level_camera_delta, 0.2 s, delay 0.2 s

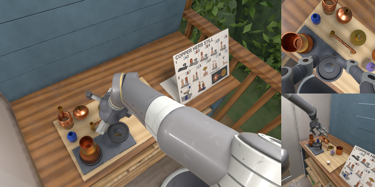R -86 714 377, -29 94 14, 32 -4 95, 34, tips 0 -31 175, 30 125 156, 0 27 178, -30 123 158. Base. Camera 940, 6 81 58, 100 -7 0

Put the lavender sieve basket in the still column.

R557523576507510515482t500507499i500498502m500493499r500499502 B500500500
